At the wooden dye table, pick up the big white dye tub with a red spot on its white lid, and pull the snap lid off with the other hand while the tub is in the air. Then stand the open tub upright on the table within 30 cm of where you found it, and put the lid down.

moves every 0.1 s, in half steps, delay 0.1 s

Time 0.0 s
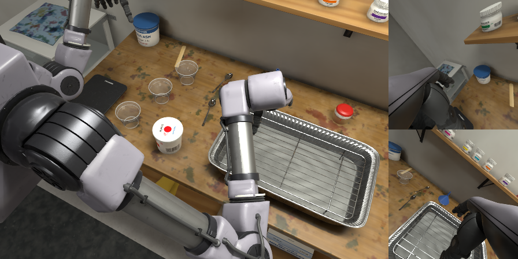C554 R545671381500600500547500588096t515488623i526605624m505606625r484606622l460602603e519655285 L440654476512599509559500420096t515512623i526395624m505394625r484394622l460398603e409658400

hold
B495500495
B483502481
B467504463
B454505448
B446507438
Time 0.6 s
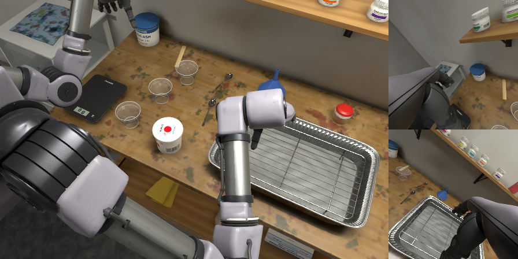C554 R542671359500600500555500583096t515488623i526605624m505606625r484606622l460602603e508655265 L447654463512599507552500414096t515512623i526395624m505394625r484394622l460398603e409658390

B444507436
B449507442
B461505455
B476503471
B490501488
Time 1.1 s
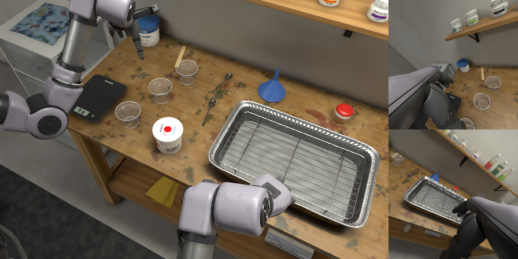C554 R531671312500600500570500572096t515488623i526605624m505606625r484606622l460602603e480654227 L457654433513599505535500406096t515512623i526395624m505394625r484394622l460398603e406658368

hold
hold
hold
hold
hold
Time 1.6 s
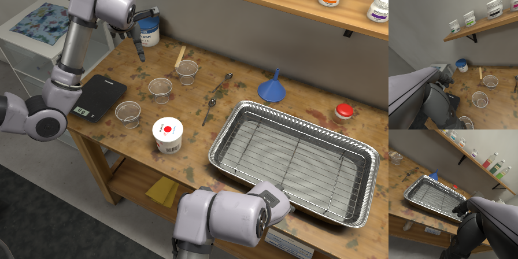C554 R531671312500600500570500572096t515488623i526606624m505606625r484606622l460602603e480655227 L457654433514599505535500406096t515512623i526395624m505394625r484394622l460398603e406658368

Ri500501500
Rt500495498i501507497m500503498r500501500
Rt500486494i502516491m500512494r499507496l499503498
Rt500479487i502522485m500519487r499514491l498509494
Rt500480486i502520484m500519486r498521485l496517486
Ri502512488m500511490r498519485l496518483
Ri501506493m500509492
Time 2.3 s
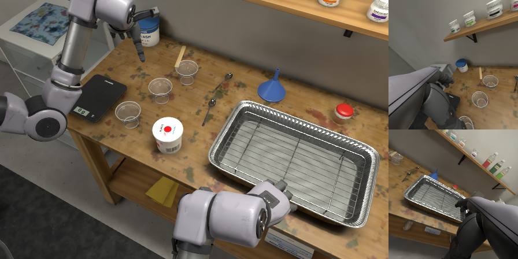C554 R531671312500600500570500572096t515465610i529628609m505627611r482625610l457615593e480655227 L457654433514599505535500406096t515512623i526395624m505394625r484394622l460398603e406658368

Rr499505494l499505494
Rr500502498l499504496
Rl499503495 Li500499500
Rl499503496 Lt500505498i501493497m500497498r500499500
Lt500514494i502485492m500489494r499493496l499497498
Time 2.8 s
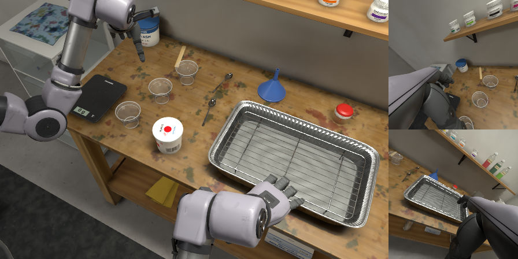C554 R531671312500600500570500572096t515463607i529632605m505633605r481633602l455623583e480655227 L457654433514599505535500406096t515512623i526394624m505394625r484394622l460398603e406658368

Lt500520489i503478485m500484489r498485490l498489492
Lt500519487i502480485m500478483r498478484l496482485
Li502487486r498484488l496481482
Lt500506494m500490492r499492493l497489488
Lr499495495
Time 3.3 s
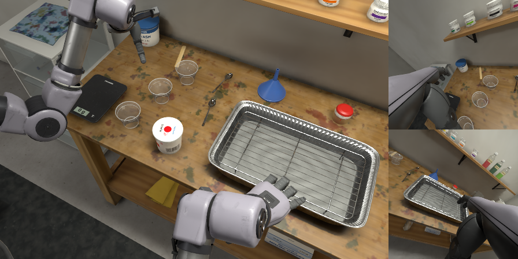C554 R531671312500600500570500572096t515463607i529632605m505633605r481633602l455625582e480655227 L457654433514599505535500406096t515536609i529370606m505369607r482371606l456379587e406658368

Li500499499l499497496
R500500502i500497503m500497503r500497503l501498503 L500502502t500499500i500502502m500503502r500504503l500501502
R498504504502500500500t500504503i499494506m500494506r501494506l501495507 L499506510504502496500t500495503i499506506m500507506r501509508l501505506
R495506509504500502500t500507506i499491508m500491508r501491508l502492509 L500510518511504493500t500493507i499509508m500509508r501512510l502509510
R492510513505500505500t500509508i499494505m500490508r501490508 L499516526516504488500t500489509i499510509m500510509r501510508l502509509
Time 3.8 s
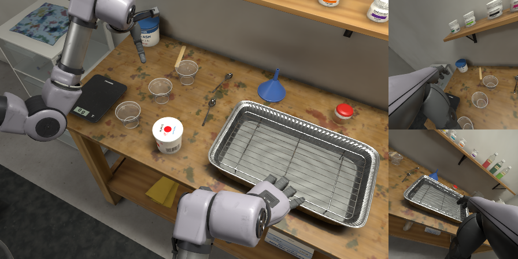C554 R531671313500600501570500572096t515465609i528628609m505629610r482629606l456621587e479656228 L457655434515599507534502406096t515535609i529372608m505372610r482375609l456380588e405660368

R490512519507500505500t500508507i499494505m500494505r501494505l501496504 L500518532518506484500i499510508r501505504l501504504
R487516523509500505500t500502502i499495503m500495503r500496503l501497503 L500520536522508480500t500493505i500502501m500501500r500501501l500502502
R485518526511500507500t500502501i500499500m500499500 L504518537525510477500t500501500i500499499m500501500r500501500
R482520532513500510500t500507504i500496502m500497501 L504514531525510477500t500501499i500502502m500504503r500502501l501502502
R479522538515500510500t500499500i500499501m500499501 L507510527527510475500t500497500r500504503l501504503
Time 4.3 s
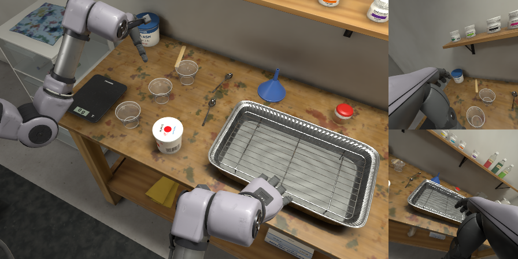C554 R527675319494599509570498572096t515473616i528620615m505620616r482620613l457615593e474663234 L458659444532592523528514405096t515525617i528379615m505379616r483382614l458386595e394668369

R477524540515500510500t500502501i500499500m500499500 L510506521525510475500t500497500m500503502r500501501l500501501
R477526542515500510500t500498499i500499502m500498502r500497502l501497503 L510504517525510475500t500499500i500502501
R477526544517502512500t500501500i500498502l501498502 L513500514525512475500
R477526544517502512500t500499499i500500501m500501500r500501500l500501500 L511500507525512475500
R477524544517500510500i500501499r500502499 L512500503523510475500
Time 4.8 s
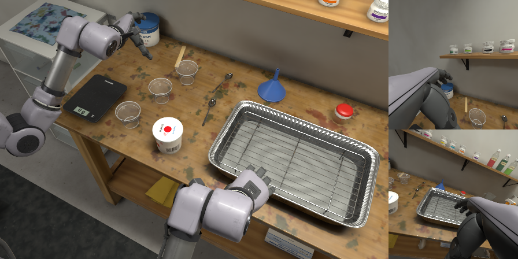C554 R521682331484596523571495571096t515475617i527617617m505618618r483618615l458612596e466674245 L462660449554575538524530408096t515523617i527384618m505383619r483383616l458388596e383676366

R477524546515500510500 L512502501523510475500
R477526544515502512500 L512502497523512475500
R477526546515502512500 L511506495523512475500
R477528544515502510500 L509512491523510473500
R475528545515500510500 L506520487523510473500
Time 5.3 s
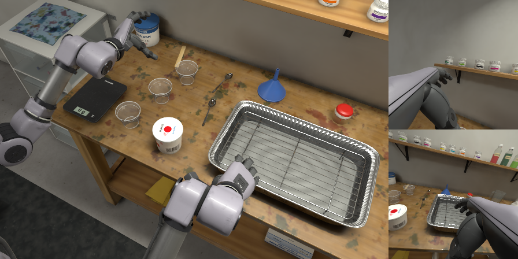C554 R515688343475590537572492569096t515474617i527619616m505620617r483620614l458613595e456681256 L466659449573551545523544413096t515523617i527384618m505383619r483383616l458388596e374681361

R475528543515502510500 L504532480523512475500
R475524543515502510500 L503546474521516476500
R475524543513502510500 L500564468521520478500
R475524541513502510500 L496572465516524482500
R480520536511502509500 L494570467510524487500
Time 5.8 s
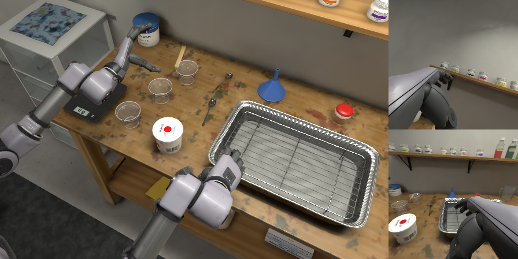C554 R508695356468582548574490567096t515474617i527619616m505620617r483620614l458613595e446684266 L467670442587525542522555420096t515523617i527384618m505383619r483383616l458388596e365684354

R483518528509502507500 L493554475505522493500
R487514527507502505500 L494550479504522496500
R487512523505500505500 L496538485502518498500
R490508517505500505500 L495528489500512500500
R492508513 L497518494500510500500
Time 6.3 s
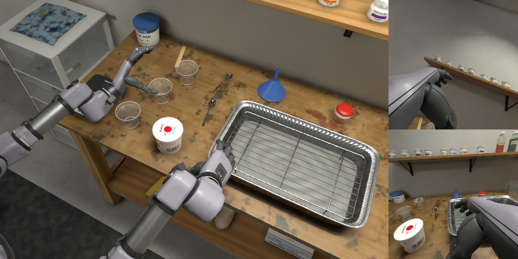C554 R503698363464576554575489565096t515474617i527619616m505620617r483620614l458613595e441685271 L466683436595519525510558419096t515523617i527384618m505383619r483383616l458388596e359685353

R493508511504502502500 L495518495500510500500e482500516
R492506513506502503500 L496518496500510500500e487500511
R492506513504500502500 L499518492500510500500e503498488
R492508515504500502500 L495518491498512504500e515500474
R485514526507502507500 L489520493495520507500
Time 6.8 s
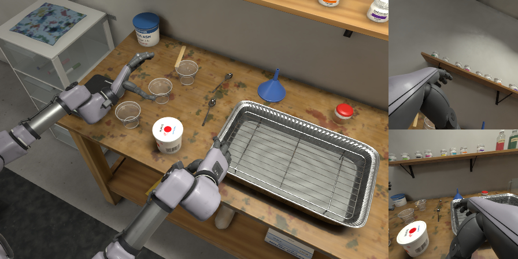C554 R501700367462573557575488565096t515474617i527619616m505620617r483620614l458613595e439686273 L465688433597520516502558418096t515523617i527384618m505383619r483383616l458388596e358686352

R478520536511502509500 L485526494491526511500
R475522541511502509500 L482528498486526516500
R479520538511502507500 L482520502484524520500
R482518534509502507500 L483508506481520524500
R480516530507502507500 L482500512481516526500
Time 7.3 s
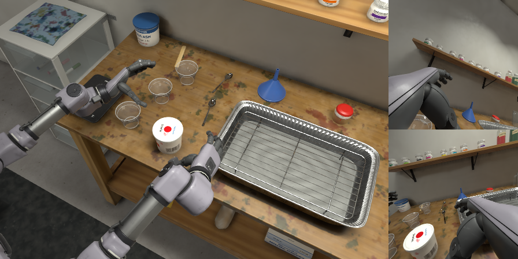C554 R496705376458564564577488562096t515474617i527619616m505620617r483620614l458613595e434685280 L461694432594533491476547415096t515523617i527384618m505383619r483383616l458388596e357686354

R483512526505502505500 L482490516481510528500
R485512522505502505500 L484478518479506528500
R490510519505502505500 L486464520479500528500
R492506515504502502500 L488452519481496528500
R493504511 L490444515481494526500
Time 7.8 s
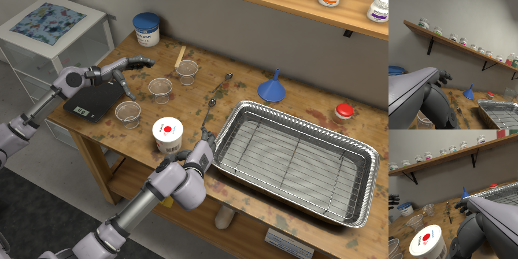C554 R492708383456559568579489560096t515474617i527619616m505620617r483620614l458613595e431685284 L456689436582552478462522410096t515523617i527384618m505383619r483383616l458388596e360684360

R493504507502500502500 L491438509481494524500
R498502504 L492442503486494518500
R500502500 L492448499488494515500
L494462497493496511500
L496472498495498507500
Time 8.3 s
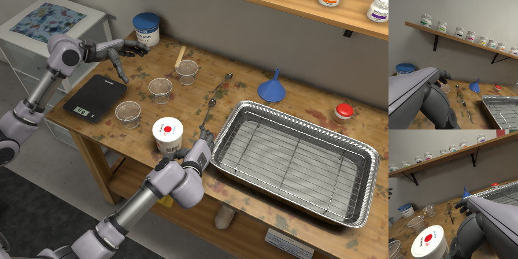C554 R491709384456558569579489560096t515474617i527619616m505620617r483620614l458613595e430685284 L453675437574563474465502406096t515523617i527384618m505383619r483383616l458388596e368681365

L498486498
L500496500500500502500
L500500500
hold
hold
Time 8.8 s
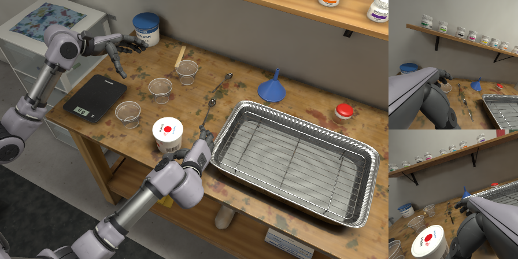C554 R491709384456558569579489560096t515474617i527619616m505620617r483620614l458613595e430685284 L453672437572564474466500406096t515523617i527384618m505383619r483383616l458388596e369681366

hold
R495502511
R487504525502500500500
R477508540507500505500
R472514549513498508500
R469524557517496510500
